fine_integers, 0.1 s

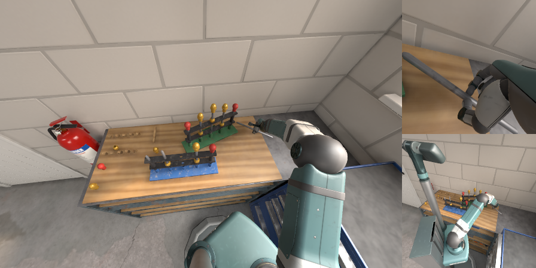R 588 455 52, -8 17 -98, 91 42 0, 1, tips 17 34 106, 20 56 108, 6 45 63. Base. Head 53 54. Camera -16 232 763, 35 47 -81, 80 -60 0
58831,45478,5209,-16057,-25111,-1560,70,1718,3447,10567,2016,5573,10750,644,4461,6265,0,0,0,9318,9486

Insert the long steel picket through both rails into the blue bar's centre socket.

58811,45503,5573,-16055,-25111,-1539,0,1732,4436,10154,2075,4574,10176,642,4464,6255,-3,0,5,9315,9486
